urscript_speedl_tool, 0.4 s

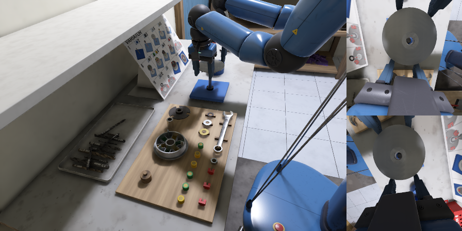R 153 412 892, -8 99 -14, -86 0 51, 50. L 86 417 777, 8 99 13, 86 0 -51, 51. Base. Camera 544, -6 62 78, 100 9 0

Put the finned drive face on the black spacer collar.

speedl(in_tool([-0.002, 0.001, 0.005, 0.00, 0.00, 0.00]), a=5) # right
rq_move(120) # right
speedl(in_tool([0.001, -0.001, 0.005, 0.00, 0.00, 0.00]), a=5) # left
rq_move(118) # left
set_base([0.000, 0.000, 0.000])
